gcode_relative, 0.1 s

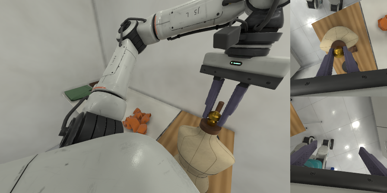R 345 -275 375, 0 0 -100, 0 -100 0, 128. L 358 215 374, 0 0 -100, -27 96 0, 28. Base. Head 70 30. Camera 101 85 564, 29 81 -50, 94 -34 0

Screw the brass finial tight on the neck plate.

T2 G91 G1 X0.0 Y0.0 Z0.0 A0.0 B0.0 C-12.2 S1.4
